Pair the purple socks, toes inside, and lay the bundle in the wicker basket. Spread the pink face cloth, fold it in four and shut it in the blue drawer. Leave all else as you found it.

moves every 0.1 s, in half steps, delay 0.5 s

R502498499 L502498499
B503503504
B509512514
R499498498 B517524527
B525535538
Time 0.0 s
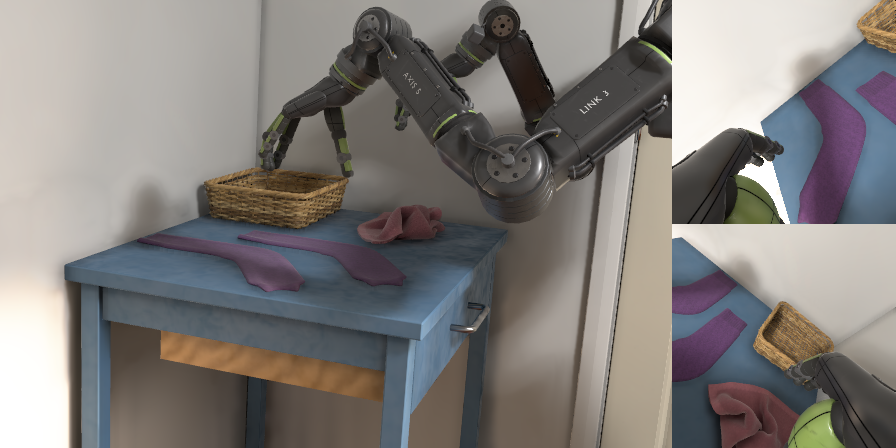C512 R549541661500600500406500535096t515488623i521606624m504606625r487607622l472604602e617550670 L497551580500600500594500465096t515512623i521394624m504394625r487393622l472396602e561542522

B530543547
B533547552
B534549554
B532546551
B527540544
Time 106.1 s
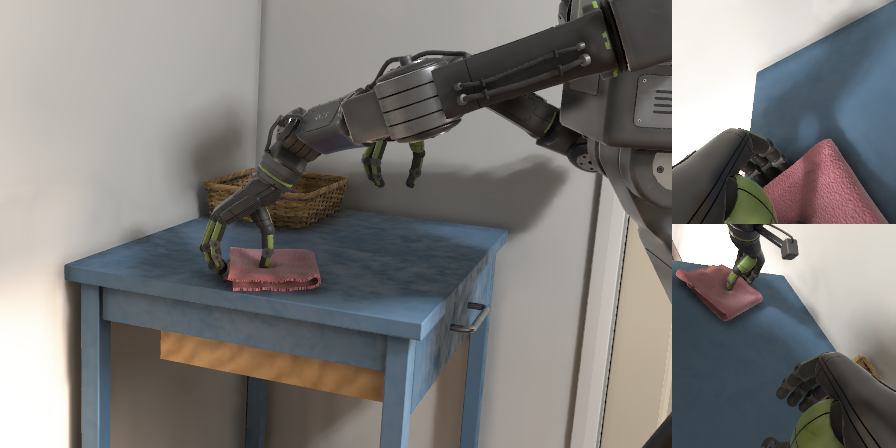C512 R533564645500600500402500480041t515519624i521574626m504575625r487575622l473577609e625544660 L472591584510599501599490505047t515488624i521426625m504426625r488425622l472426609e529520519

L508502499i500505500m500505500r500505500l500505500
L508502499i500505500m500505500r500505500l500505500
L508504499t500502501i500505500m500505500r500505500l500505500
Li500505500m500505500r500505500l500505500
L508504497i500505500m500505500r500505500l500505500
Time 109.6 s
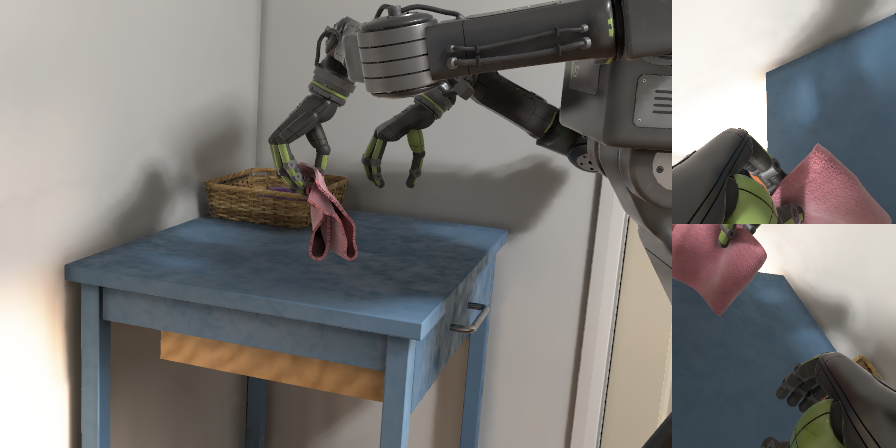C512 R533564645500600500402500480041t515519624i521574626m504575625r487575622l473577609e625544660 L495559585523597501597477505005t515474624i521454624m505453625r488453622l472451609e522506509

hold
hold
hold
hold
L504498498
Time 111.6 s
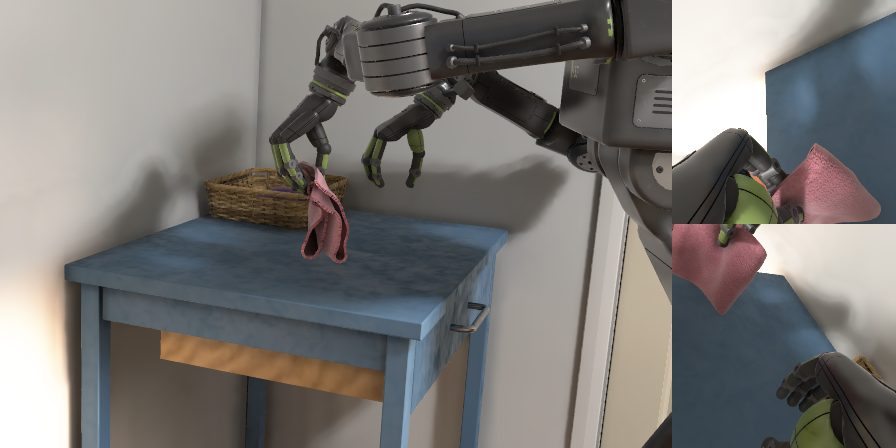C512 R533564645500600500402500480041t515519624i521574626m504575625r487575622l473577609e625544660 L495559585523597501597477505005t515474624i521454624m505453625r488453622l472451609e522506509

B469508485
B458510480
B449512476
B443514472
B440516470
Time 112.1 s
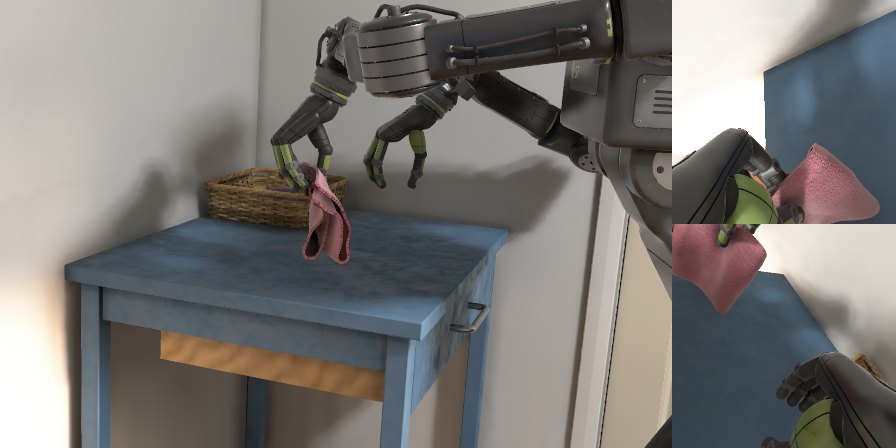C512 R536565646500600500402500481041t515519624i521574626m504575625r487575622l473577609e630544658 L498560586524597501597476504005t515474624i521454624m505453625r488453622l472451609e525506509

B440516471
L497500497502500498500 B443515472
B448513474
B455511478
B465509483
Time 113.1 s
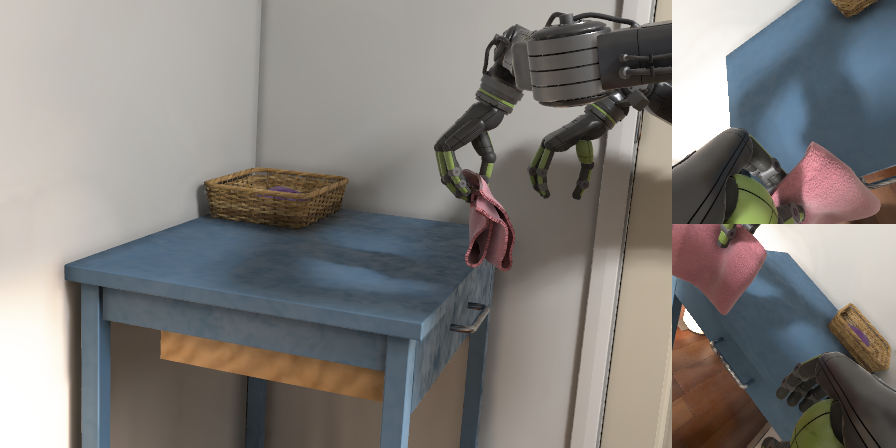C512 R610564637499600500400499500041t515519624i521574626m504575625r487575622l473577609e703544633 L562559585523597497596477486005t517473624i521454624m505453625r488453621l472451609e572506506

hold
hold
hold
hold
hold
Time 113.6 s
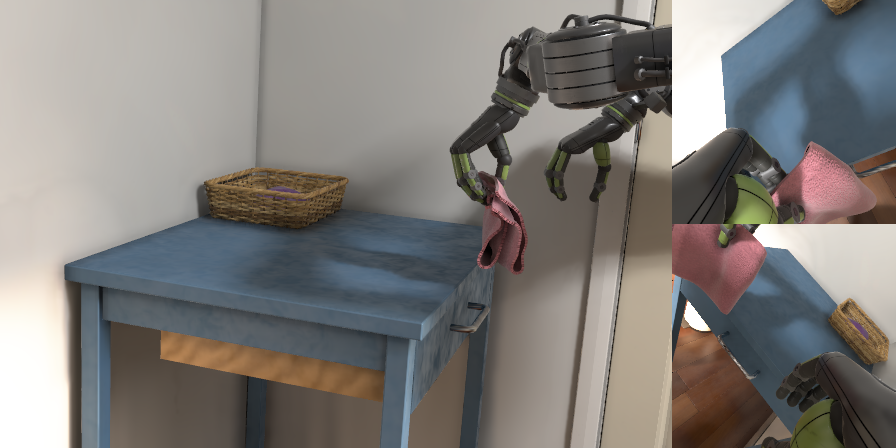C512 R612564637500600500400500501041t515519624i521574626m504575625r487575622l473577609e706544631 L563560586524597497596476485005t517473624i521454624m505453625r488453621l472451609e574506506

hold
hold
R497508491500502506500t500502500i500498500m500498500r500498500l500498500 L507500496500512500500
R487520481501506515500t501506500i500496500m500499500 L513502494500526500500
R478536472501510527500t500501500i500499500m501500500 L518506492500542500500
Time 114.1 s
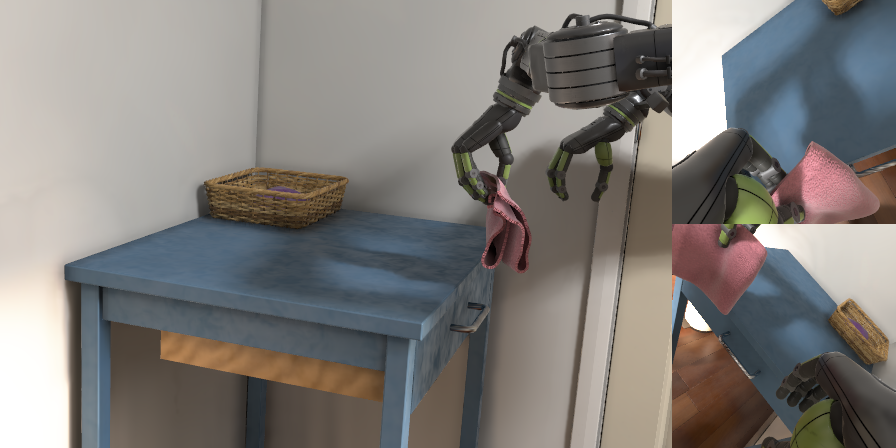C512 R613564636500600500400500501041t515519624i521574626m504575625r487575622l473577609e706544631 L564559585523597497596476485005t517473624i521454624m505453625r488453621l472451609e574506505

R469548464501512535500t501509499i500495499m500497500 L524508490500556500500
R468556460504512537500t500499500i500501500m500499500 L528510489499562498500
R466556461504512537500 L528510489499564498500e492498475
R464556461504514539500 L528512490500564500500
R464558461506514538500 L528510490500564500500
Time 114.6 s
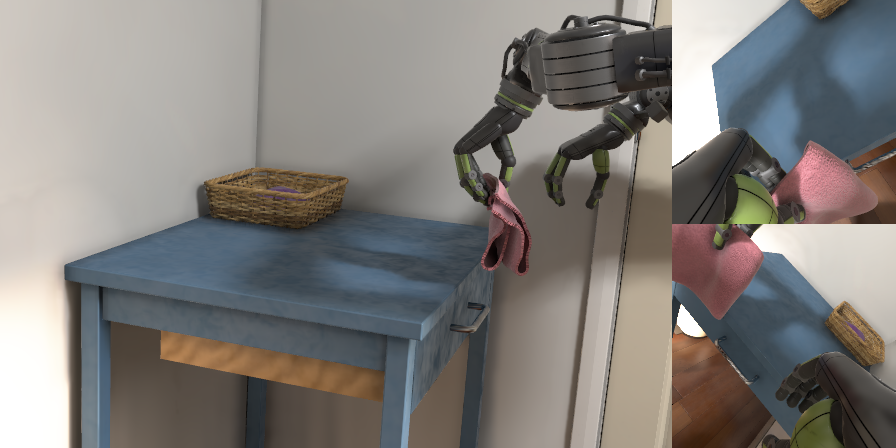C512 R609569634489599500401489505035t515523624i521572625m504574625r487573622l473575609e709549623 L566560585522597492592477467005t518473624i521453624m505453625r488453621l472451609e573507502

R466558461508514537500 L530512488499564498500
R465558459508514537500 L528510490500566500500
R463558460508514537500 L528510490500566500500
R464558461508514537500 L530510488500564500500
R465558463510514537500 L530512488500562500500e499500496
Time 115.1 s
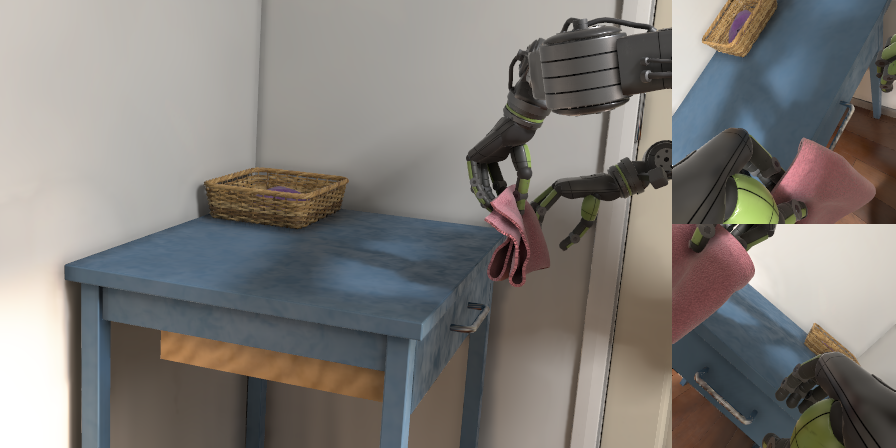C512 R599585623456589507412455515035t515522624i521572625m504572625r487573622l473575609e712559594 L573564582514597481557476421004t521472624i521452625m505454625r488453621l472451609e571508495

R465554465511514534500 L528510489500560500500
R473540471510510528500 L520506491500548500500
R482526479506506519500 L514504491500534500500
R492512488503504509500 L509500495500518500500
R499502496
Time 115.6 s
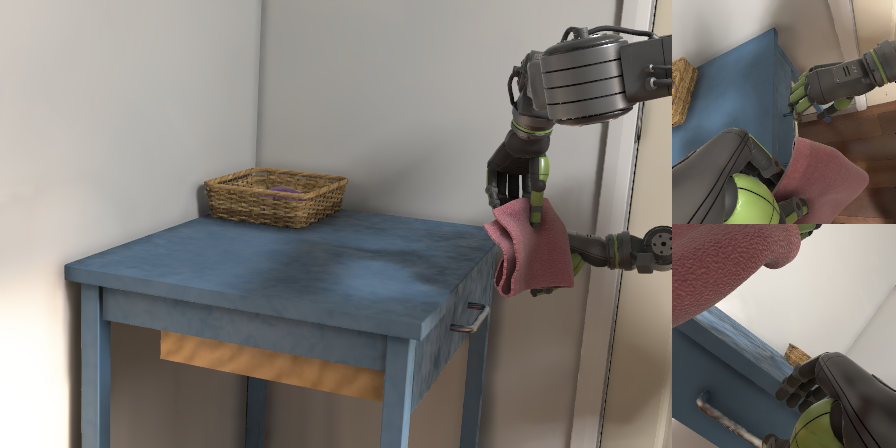C512 R588601613430568522435427520036t515522624i521572625m504572625r487573622l473575609e707562585 L581567579500597476501476403002t523470624i521451625m505455625r488453621l472451609e571510492

Lt498457477
hold
hold
hold
L501498497
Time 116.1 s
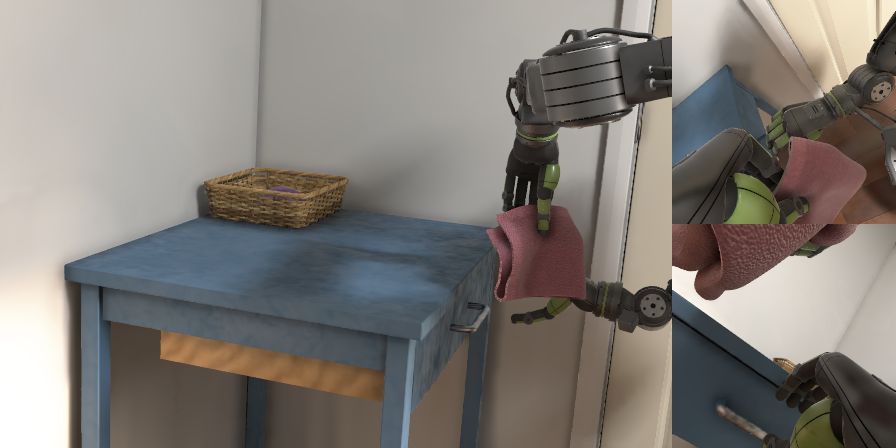C512 R583608609422555529448417519036t515522624i521572625m504572625r487573622l473575609e699565584 L583569578494597477475477406002t524470624i521451625m505456624r488453621l472451609e571510492

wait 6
R490508501
R479518505
R463528510 L501498497498500501500
R454538513t500504500i500495500m500495500r500494500l500495500
R454536515 L502498499
R462528513t500504500i500494500m500495500r500494500l500495500
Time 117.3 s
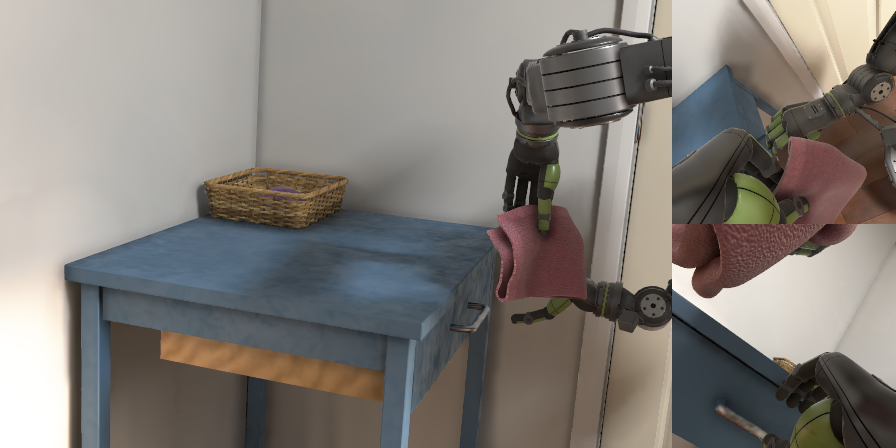C512 R583608609422556529448417519036t515522624i521572625m504572625r487573622l473575609e697566585 L583569578494597477475476406002t524470624i521451625m505456624r488453621l472451609e571510492

R473518509t500504500i500494500m500495500r500494500l500495500
R485510505i500495500m500495500r500494500l500495500
R494504500t500504500i500494500m500495500r500494500l500495500
Rt500504500i500494500m500495500r500494500l500495500
Rt500504500i500494500m500495500r500494500l500495500
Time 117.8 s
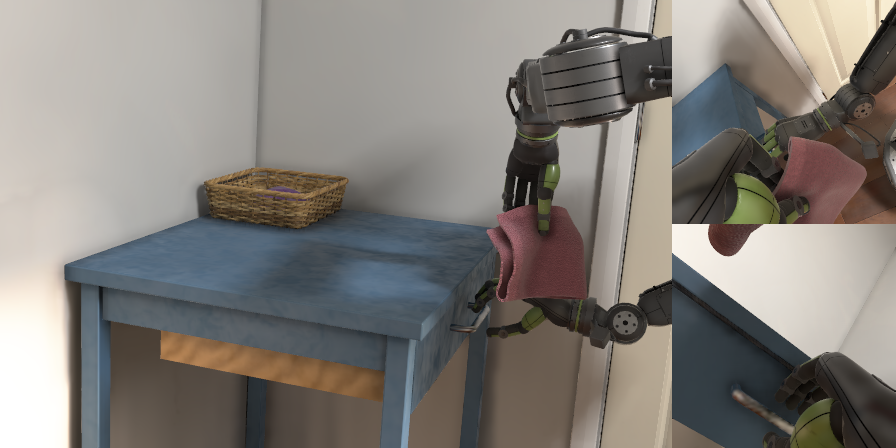C512 R572617613422555529448417519028t515525624i521568626m504568625r487568622l472571609e682569589 L583569578494597476475476406002t524470624i521451625m505456624r488453621l472451609e571510493

Rt500504500i500494500m500495500r500494500l500495500
Rt500504500i500494500m500495500r500494500l500495500
Rt500504500i500494500m500495500r500495500l500501500
R502498499t499504500m500495500l500501500
Rt499505500i500498499m500495500
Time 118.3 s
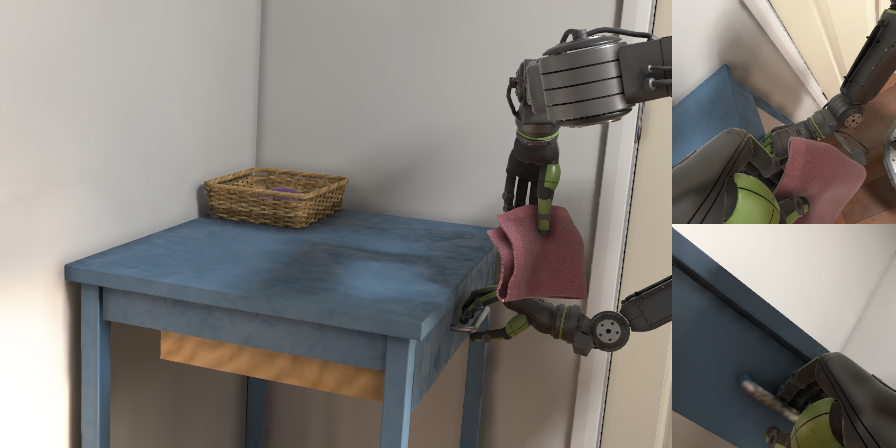C512 R569620614422556529448417519015t515530624i521559626m504561625r487559622l472563609e679569590 L583569578494597476475476406002t524470624i521451625m505456624r488453621l472451609e571510493

Rt500505500
Rt500505500
Rt500502500i499495499r500498500l500499500
Rt502516493i498485494m500496497r500496500
Rt504531483i497476489m501491495l501498500
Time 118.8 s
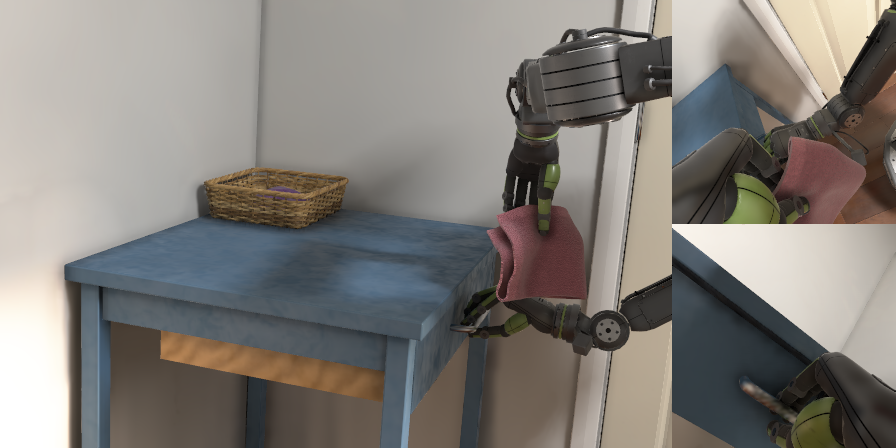C512 R569619614422555529448417519003t515536624i522555627m504553625r487551622l472561609e679569590 L583569578494597476475476406002t524470624i521451625m505456624r488453621l472451609e571510493

Rt506540474i497471485m501489493r500497499l501497499
R509500497t506537477r502492496
R518498492m500492495
R539498485t505535478i496471485
R563498475
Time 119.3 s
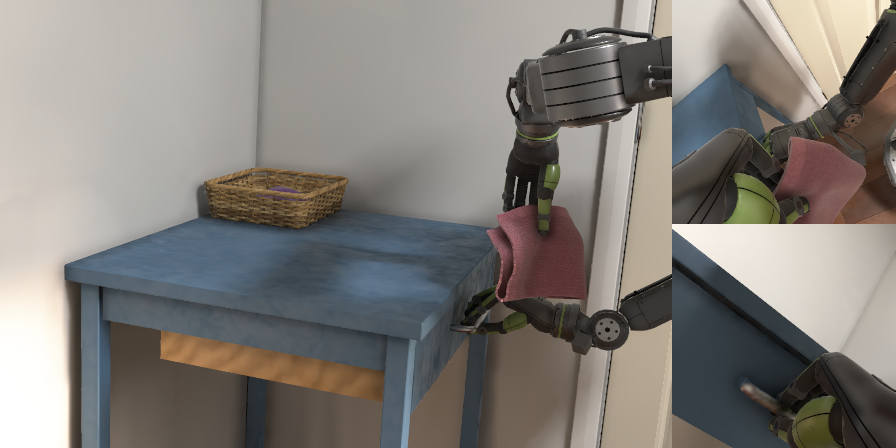C512 R569619614422556529448417519000t515542624i520552626m504549624r487549622l472561609e678569590 L583569578494597476475476406002t524470624i521451625m505456624r488453621l472451609e571510493

R586498467t505536477r501494497
R599498463i496471485
R605498461
R605498461
R605500461
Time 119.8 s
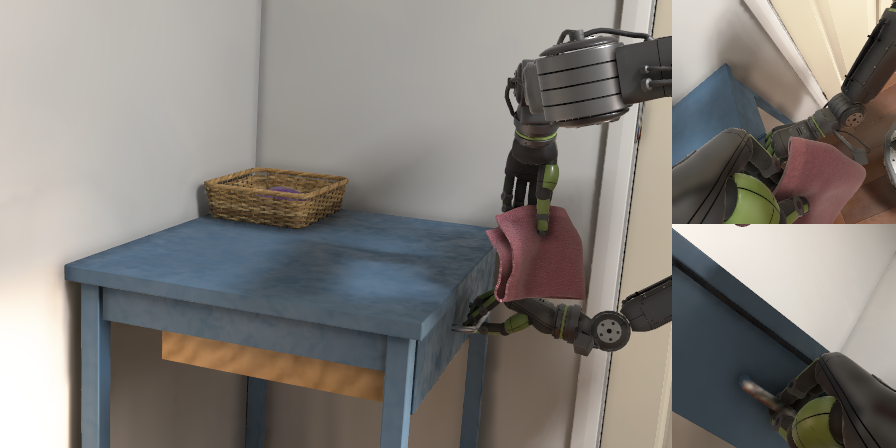C512 R572620613422556529448417519000t516545622i522553626m505546623r488547622l473560609e684568589 L583569578494597476475476406002t524470624i521451625m505456624r488453621l472451609e571510492

R605500461
R605498461
R607500460
R605500461500502500500
R603500461
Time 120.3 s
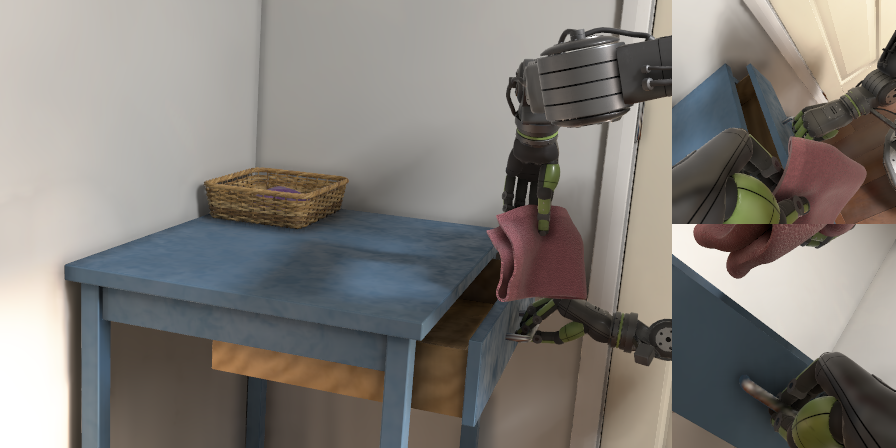C512 R595620604422556528448417519000t516545622i522553626m505546623r488547622l473560609e703564584 L583569578494597476475476406002t524470624i521451625m505456624r488453621l472451609e571510492

R590500466
R576500470e534476508
R556500477e523484518
R539500485e515488512
R526500489
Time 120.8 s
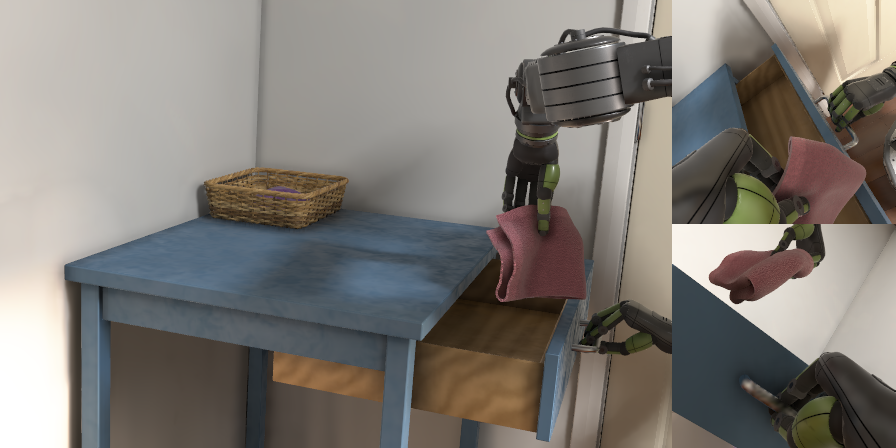C512 R619619595422556529448417519000t516545622i522553626m505546623r488547622l473560609e719556579 L583569578494597476475476406002t524470624i521451625m505456624r488453621l472451609e571510493

hold
hold
hold
hold
L503516497
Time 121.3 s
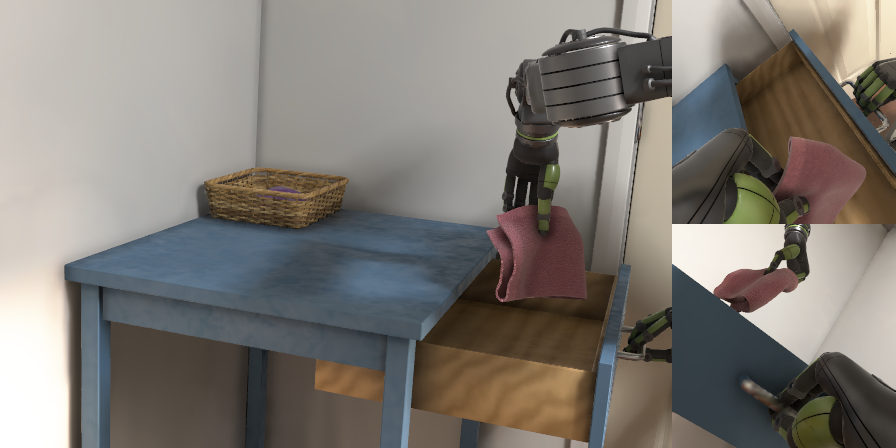C512 R631619591422555529448417519000t516545622i522553626m505546623r488547622l473560609e723552582 L583569578494597476475476406002t524470624i521451625m505456624r488453621l472451609e571510493

L503538497
L501564497
L501586497
L503598497
L502600499e524548509
L503596501503500501500e526546515
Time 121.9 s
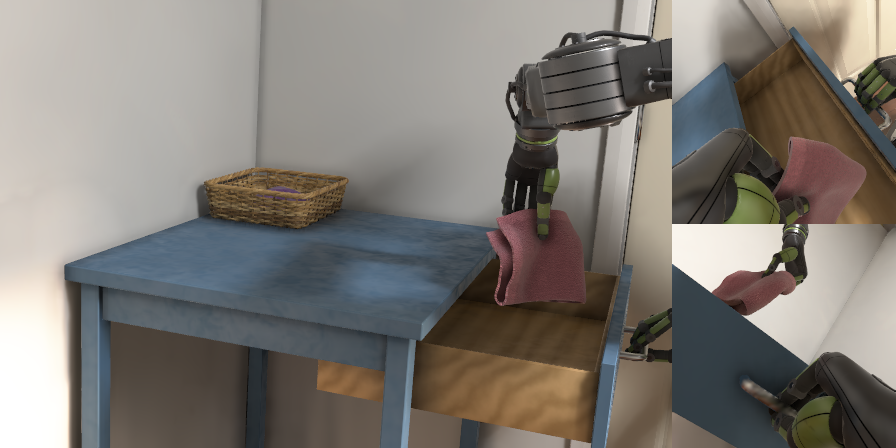C512 R631619591422555529448417519000t516545622i522553626m505546623r488547622l472560609e723552582 L583573578494597476475476406002t524470624i521451625m505456624r488453621l472451609e572513493

L505588509e530544520
L506578517504500501500e532542527
L508568525506500500500e539546529
L510556528508500499500e543548528
L511546528510500499500t497458478e539538529
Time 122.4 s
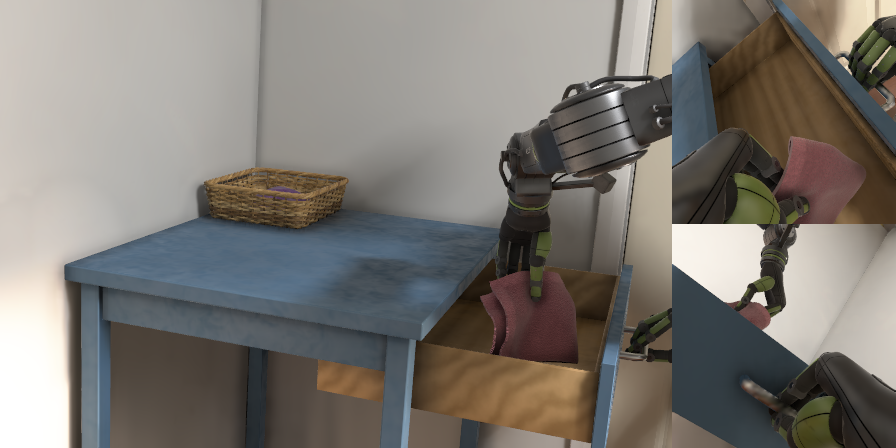C512 R632619591422555529448417519000t516545622i522553626m505546623r488547622l473560609e723552582 L584600578494597477475476406002t524470624i521451625m505456624r488453621l472451609e578526495

L509536527510500499500t495467486i498515492m499501497r499493501l498494501
L508526525508500499500t492491497i500493499m499487501r499485501l498484501
L508516516506500500500t490510501i499478500m499475502r499475501l499477501
L504506507t490514501i498479500m500473501r500483500l502479499
Lt492517501i499481499m501479499r501491499l503491499
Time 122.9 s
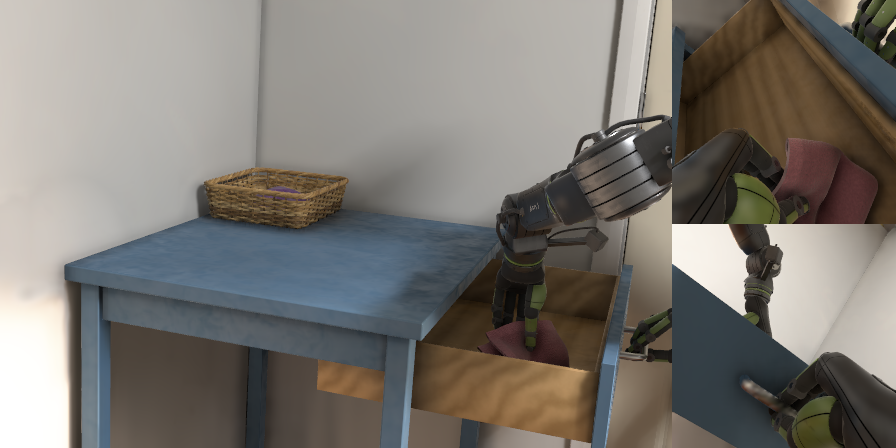C512 R632619591422555529448417519000t516545622i522553626m505546623r488547622l473560609e723552582 L585618585495598482475482405002t524469624i521451625m505456624r488453621l472451609e589538503

L501498497t496512499i500492499m500492499r501494499l502494499
Li500499500m500499500
L501498497t499504499m500502500
Lt501498500i500499500m500499500r500502500l500502500
Lt502486499i500503499m500501499
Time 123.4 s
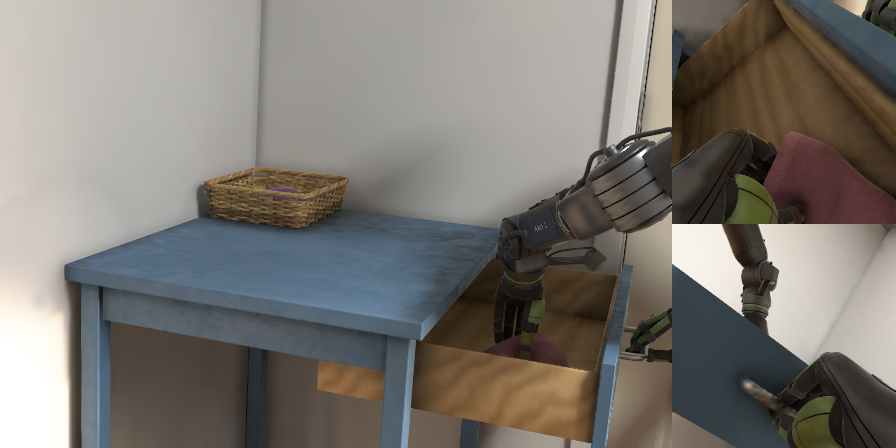C512 R632619591422555529448417519000t516545622i522553626m505546623r488547622l473560609e723552582 L587623590496599487475486404039t515480625i521426626m504426625r487430622l472426610e593540507

Lt503476497i500508498m500504499
Lt504469493i500513498m500507499
Lt503480494m500507499r500502500l500502500
Lt501494499r500505500l500505500
Lt500503502i500502500m500503500r500506500l500506500
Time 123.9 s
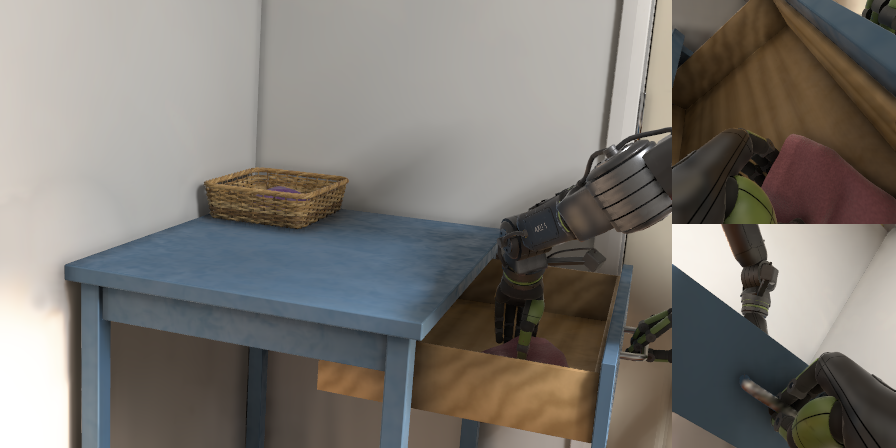C512 R632619591422555529448417519000t516545622i522553626m505546623r488547622l473560609e723552582 L587623590496599487475486404043t513482623i521425625m504424625r488427622l473425609e593540507

Lt499506503i500500501r500505500l500505500
Lt499507503i500499501m500501501r500503500l500503500
L502496499r500502500l500502500
L503488501t499508502i500497501m500497501r500498500l500498500
L503476503t499514502i500491501m500492501r500490500l500490500
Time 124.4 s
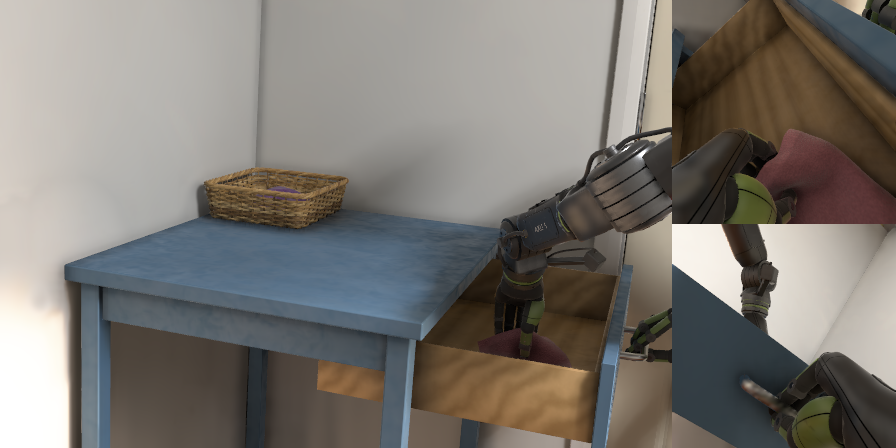C512 R632619591422555529448417519000t516545622i522553626m505546623r488547622l473560609e723552582 L587623590496599487475486404011t516459620i521435624m504432624r488432622l473430609e593540507

L504458507t500518501i500488500m500489500r500488500l500487500
L507442508502500499500t500515501m500491500r500488500l500488500
L504424501
L502414493504502499500t500503500i500498500r500497500
L500406487504500499500e459462467
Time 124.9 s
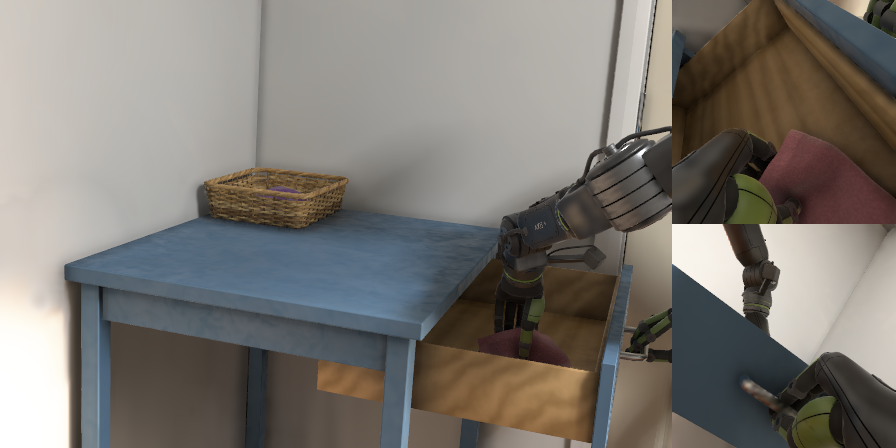C512 R632619591422555529448417519000t516545622i522553626m505546623r488547622l473560609e723552582 L587621591496599486475486404027t515471624i521430626m504429625r488432622l473430610e592539507

L499402484504500499500e459458467
L498402482504500499500e465460470
L499408484503500497500e472464473
L499428485e481470481
L501452489502500499500
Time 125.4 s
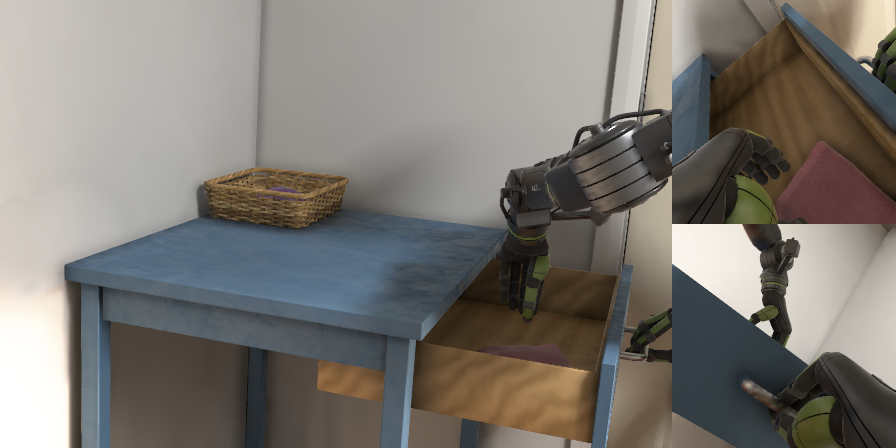C512 R632619591422555529448417519000t516545622i522553626m505546623r488547622l472560609e723552582 L587600591496599489475489404050t515485625i521421625m504421625r487420622l473418610e583532500

L503476495
hold
hold
hold
R507500496 L501498497
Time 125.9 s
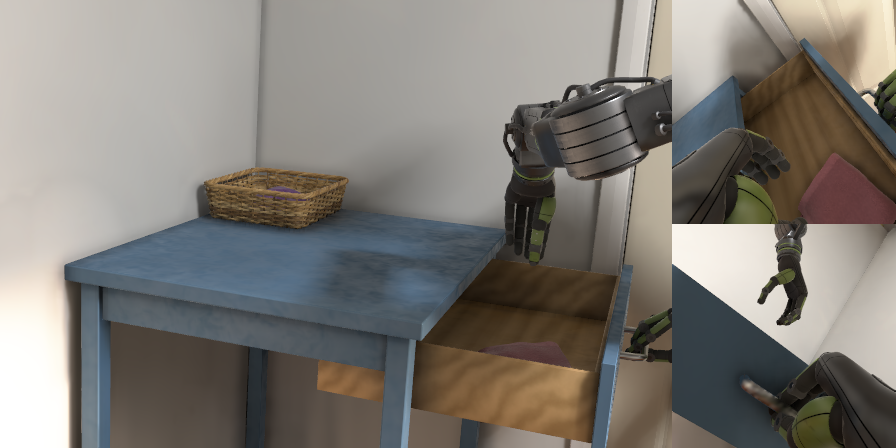C512 R632619591422555529448417519000t516545622i522553626m505546623r488547622l473560609e723552582 L586579587498600492474492404050t515485625i521421625m504421625r487420622l473418610e576523494

R494500500
R467500509
R437498521
R412492532
R393492538i496476487
R386492543
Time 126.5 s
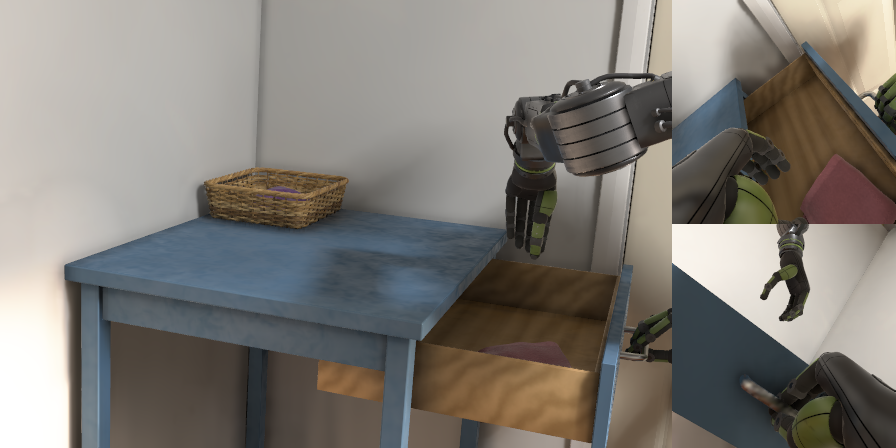C512 R631620591422556529447417519000t516545622i522552626m505546623r488546621l473559609e723552582 L586579587498600492474492404050t515485625i521421625m504421625r487420622l473418610e576523494

R386490543
R387490540m500493496
R389490539t506536477m500492496
R391490539
R394490538501500502500i496476487
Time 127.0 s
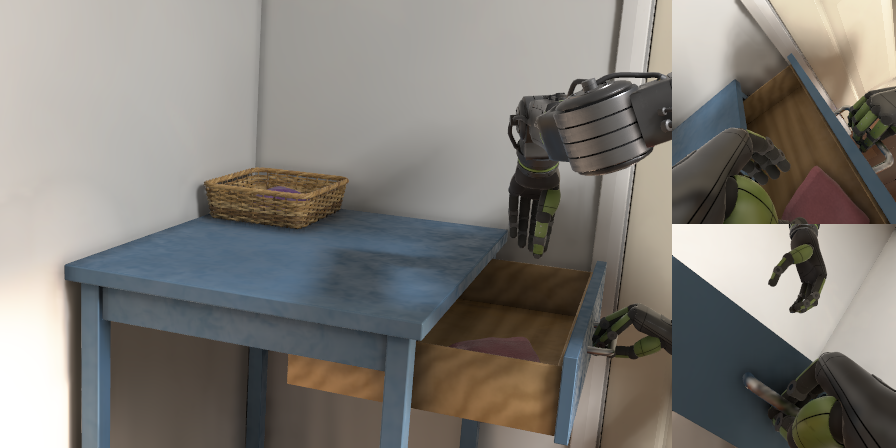C512 R609621599423556529447417519000t515545622i522549625m505546622r489541619l473558608e712559584 L587578587497600492474492404050t515485625i521421625m504421625r487420622l473418610e577523494

R404490534
R417490530
R434490524t508537476
R448490520
R457490517
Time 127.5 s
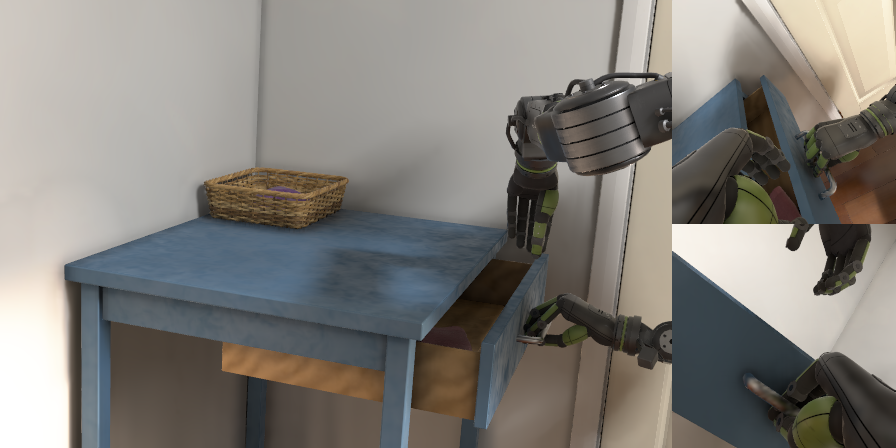C512 R587621607422556529447417519000t514545622i522547625m504545623r489541619l473558608e693567588 L586578587497600492474492404050t515485625i521421625m504421625r487420622l473418610e576523494

R465490514
R468490511
R470490510t509537476
R470490512
R470490512
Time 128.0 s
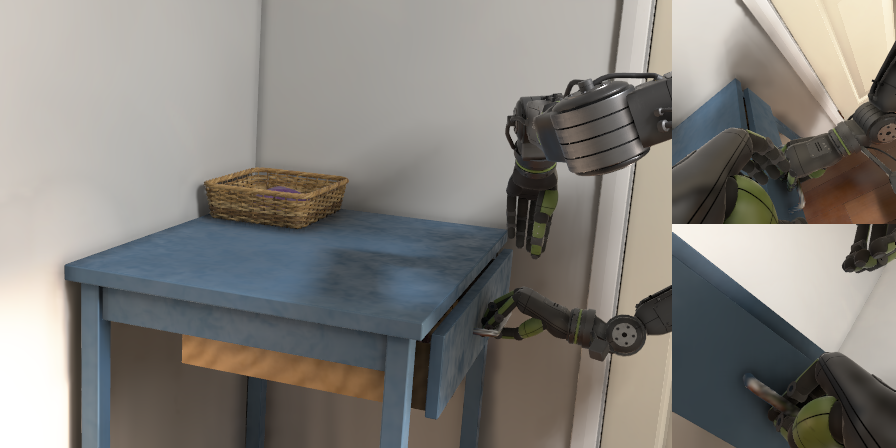C512 R573621612422556529447417519000t514545622i522547625m504545623r489541619l473558608e682568590 L586579587497600492474492404050t515485625i521421625m504421625r487420622l473418610e576523494

R470490510
R472490510
R473490509
R477490508
hold
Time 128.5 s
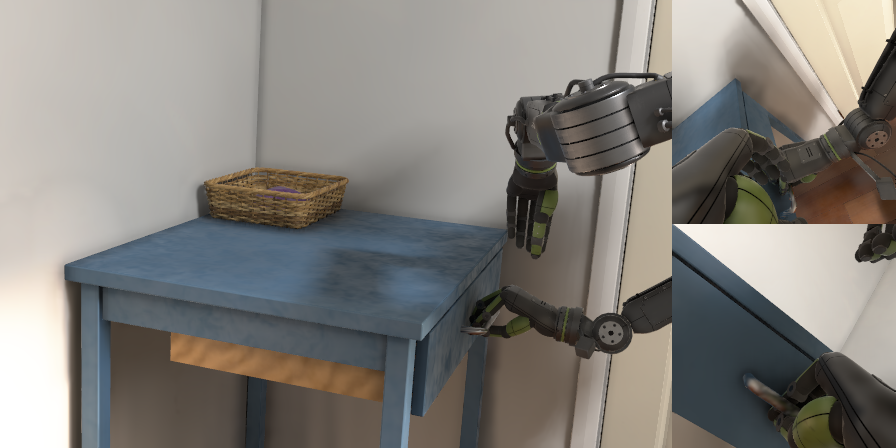C512 R569621614422556529447417519000t514545622i522547625m504545623r489541619l473558608e678569591 L586579587497600492474492404050t515485625i521421625m504421625r487420622l473418610e576523494

hold
hold
R483490506
hold
R481490506
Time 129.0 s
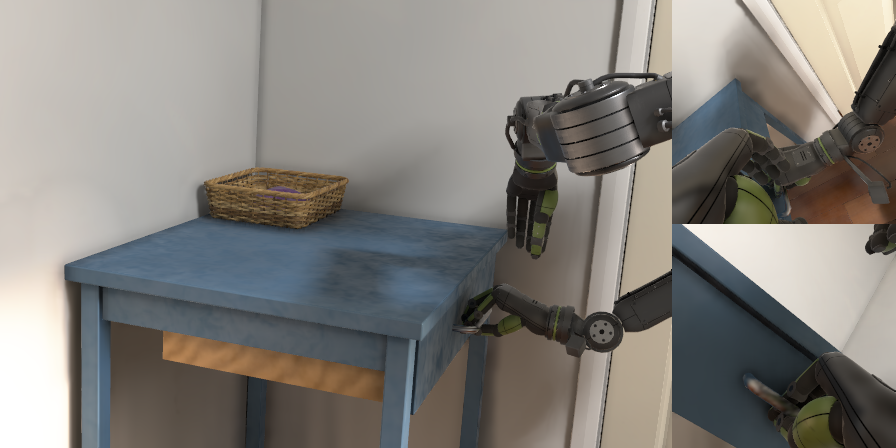C512 R567621615422556529447417519000t514545622i522547625m504545623r489541619l473558608e675569592 L586579587498600492474492404050t515485625i521421625m504421625r487420622l473418610e576523494

R479490507
hold
R483490506t508536477i496477487
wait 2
R483488506t504520490i498488494m501496498
R487488504t500499500i500501500m500499500
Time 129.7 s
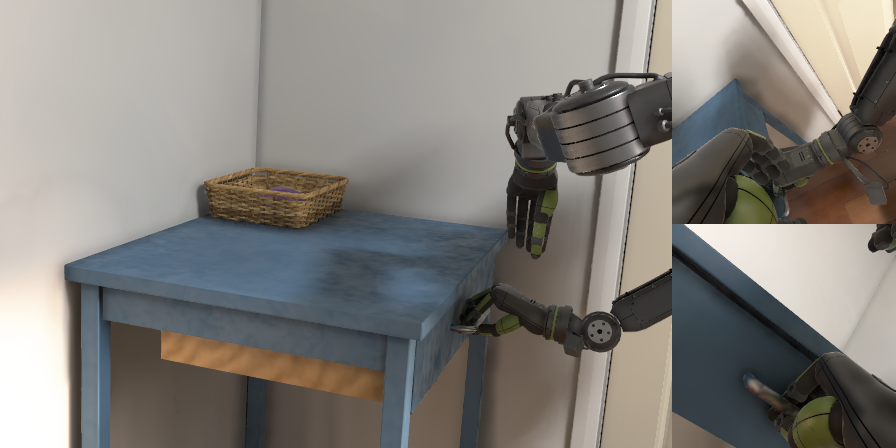C512 R566621615422556529447417519000t514545622i522547625m504545623r489541619l473558608e674569592 L586579587497600492474492404050t515485625i521421625m504421625r487420622l473418610e576523494

R491484505t500498500i500502501m500502500r500502500l500502500
R496482506t501497500i501504501m499504500r500505500l500505500
R498482501t501491500i501515501m498517502r499513501l500509501
R502482499t501476501i501524501m499529503r499529504l500516501
R509480497t502472501i501524501m500527502r498525503
R513476496t501486501i500522501m501525502r500515501l500507500e527500504
R524466490t500500501i499516500m502524501r500505499
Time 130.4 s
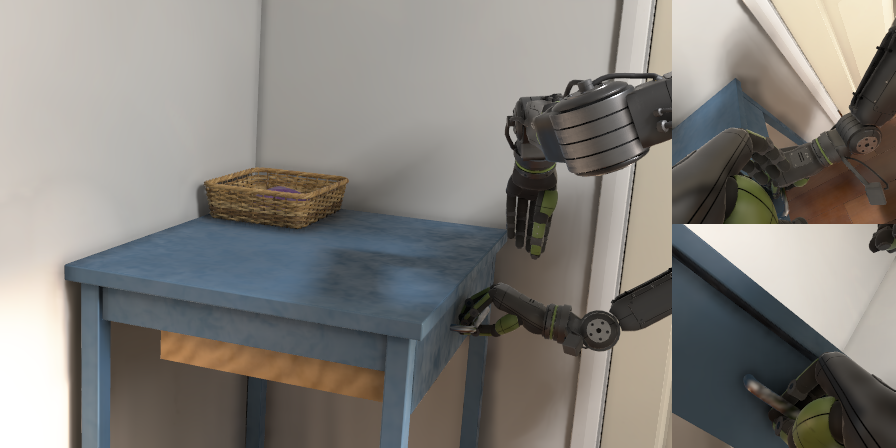C512 R566620615423556529447417519000t513541623i521547624m504546623r489542619l473559608e675569592 L586579587498600492474492404050t515485625i521421625m504421625r487420622l473418610e576523494

R539456483i499511500m503520501r500502500
R554450478t500504500i499499500
R556452479i500494501m501508501r500501500
R547464482m499494502
R530476488m498487501
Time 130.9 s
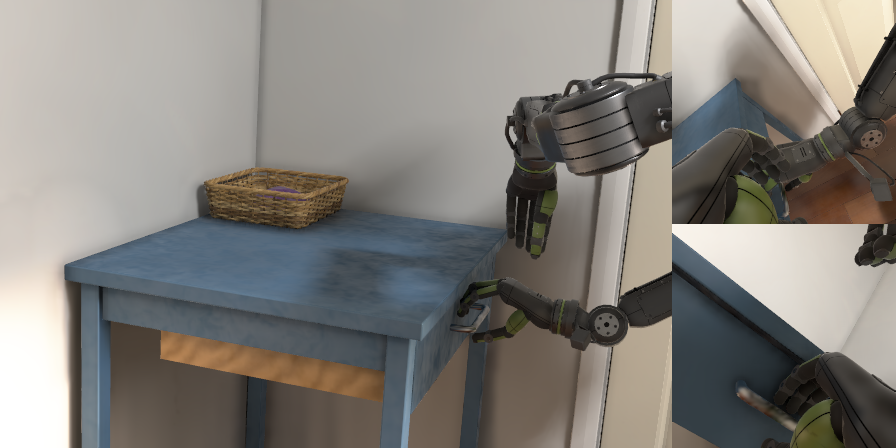C512 R569618614423556529447417520040t515516624i522573625m504569623r487571622l473575609e682569591 L586579587498600492474492404050t515485625i521421625m504421625r487420622l473418610e576523494

R515488493i500498500m498487501
hold
Rm500497500
hold
hold
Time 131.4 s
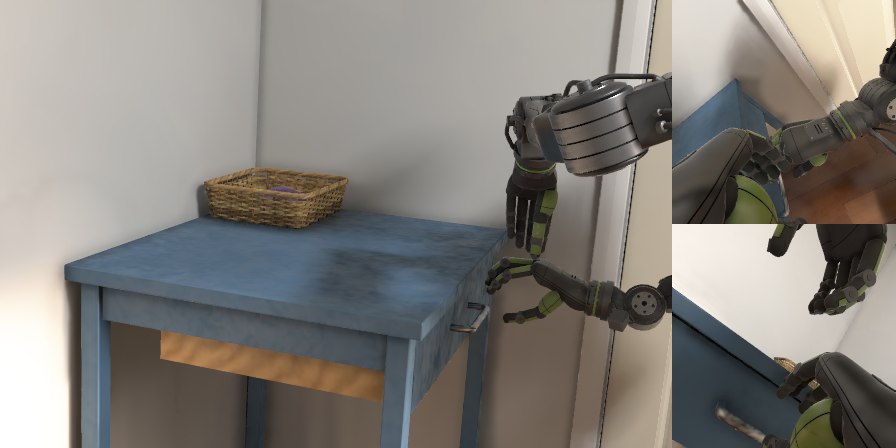C512 R582607609422556529448417520042t515522624i521573626m505583625r487573621l473575609e698565586 L586579587498600492474492404050t515485625i521421625m504421625r487420622l473418610e576523494

hold
hold
hold
hold
hold
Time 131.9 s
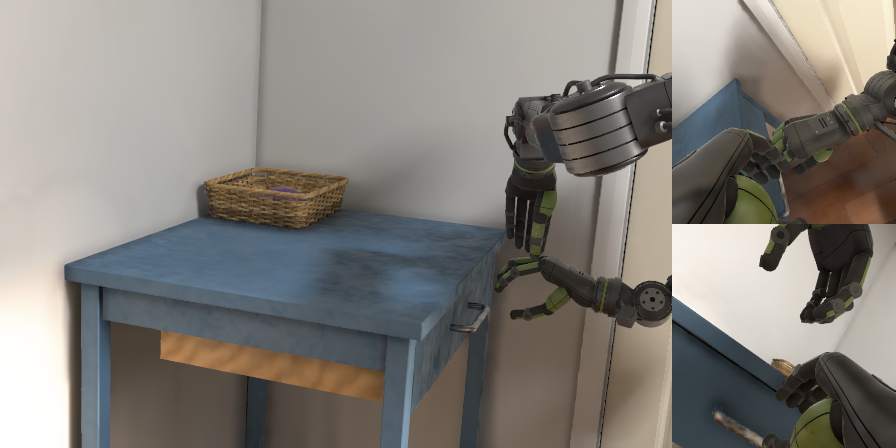C512 R583606609422556529448417520036t515522624i521572626m504572625r487573621l473575609e699565586 L586579587498600492474492404050t515485625i521421625m504421625r487420622l473418610e576523494

hold
hold
hold
hold
hold
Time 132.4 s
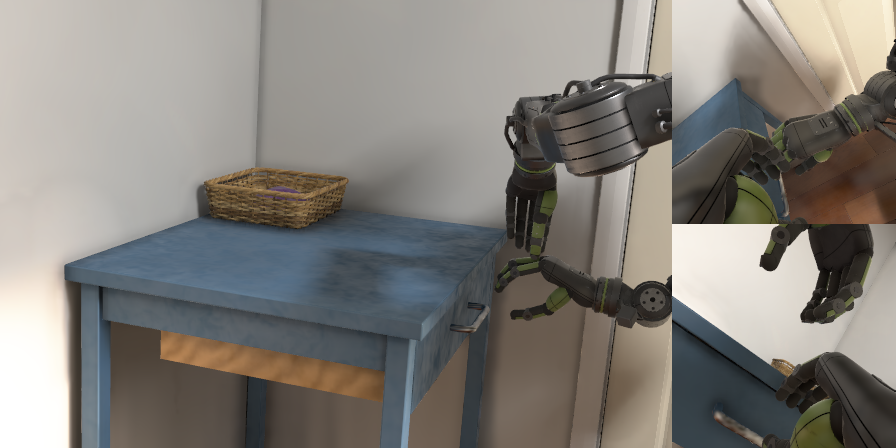C512 R583606609422556529448417520036t515522624i521572626m504572625r487573621l473575609e699565586 L586579587498600492474492404050t515485625i521421625m504421625r487420622l473418610e576523494

done
